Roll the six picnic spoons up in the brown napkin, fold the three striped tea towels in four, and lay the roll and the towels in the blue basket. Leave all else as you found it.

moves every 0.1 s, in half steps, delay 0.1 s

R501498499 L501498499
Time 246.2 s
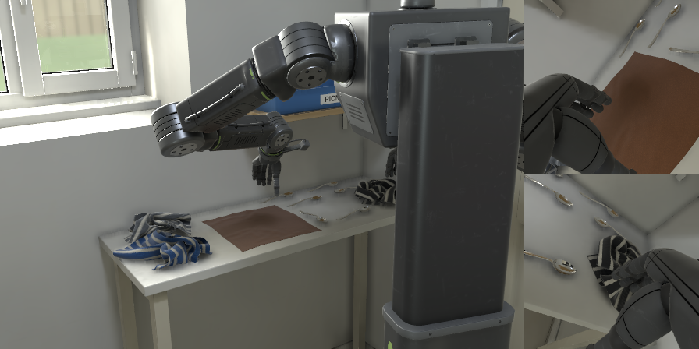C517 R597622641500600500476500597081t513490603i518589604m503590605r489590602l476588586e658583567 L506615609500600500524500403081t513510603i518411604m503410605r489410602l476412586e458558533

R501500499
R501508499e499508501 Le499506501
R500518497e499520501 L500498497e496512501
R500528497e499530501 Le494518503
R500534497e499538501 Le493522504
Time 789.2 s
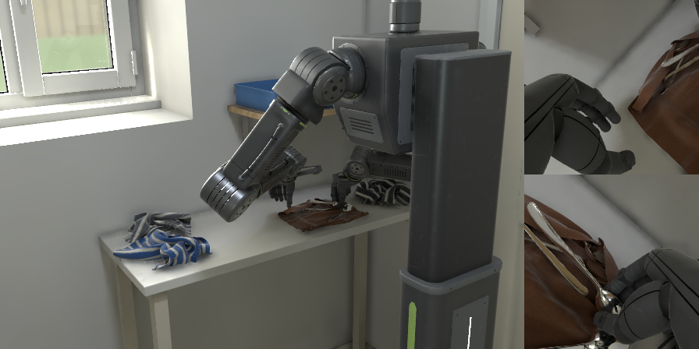C517 R559650667498600506466494594001t514531603i519546604m505543605r492535549l482535544e636606609 L517632630504598519524517404030t513482604i518439605m503439605r489439602l477438592e482594534

Rm500492496
Rt500514495i500495499r499501499
R501500499
R501496499501500501500
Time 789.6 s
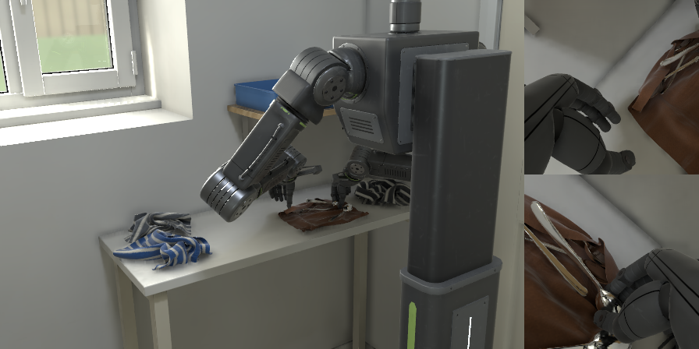C517 R559650668498600506466494594000t514532603i519546604m505543605r492536548l482535543e636606609 L517632630504598519524517404030t513482604i518439605m503439605r489439602l477438592e482594534

R501494499t500515494i499494498m500491496
R501492499
R501492499503500500500
R501492499504500502500
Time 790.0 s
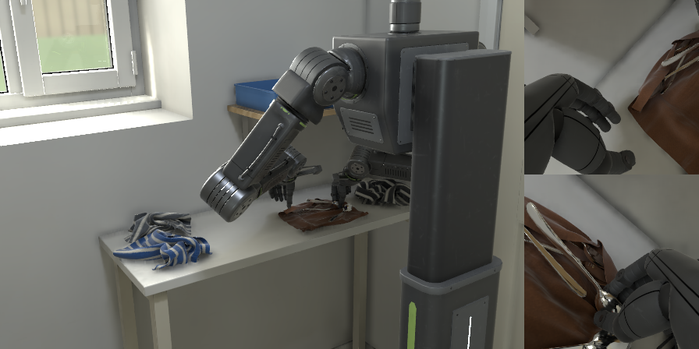C517 R559650668497600506466493594000t514532604i519545604m505542605r491536547l482535543e637606609 L517632630504598519524517404030t513482604i518439605m503439605r489439602l477438592e482594534

R500490497506498503500
R500488497510496505500
R499486496514494506500
R499484496517492506500
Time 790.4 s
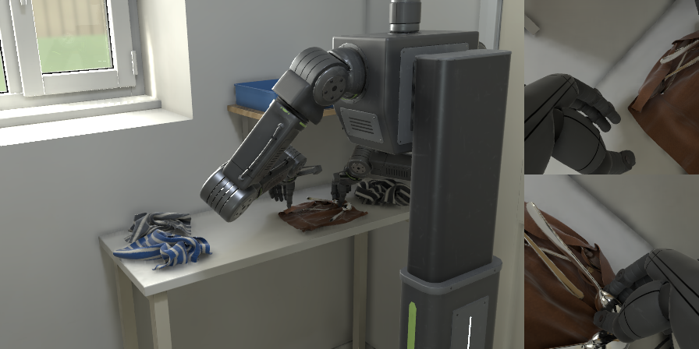C517 R559648667496599509465490593000t514532604i519545604m505542605r491536547l482535543e637606608 L517632630504598519524517404030t513482604i518439605m503439605r489439602l477438592e482594534

R497484497517492506500
R497484497517492506500
R497486497513494505500
hold
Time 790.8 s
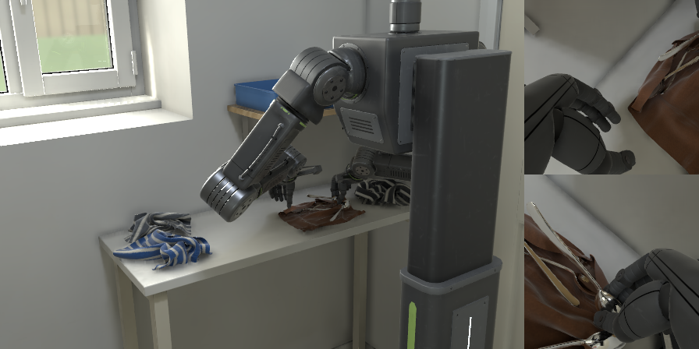C517 R558646667492598519462480590000t514532604i519545604m505542605r491536547l482535543e640606607 L517632630504598519524517404030t513482604i518439605m503439605r489439602l477438592e482594534

hold
R501498499501500501500
Re504498507
hold
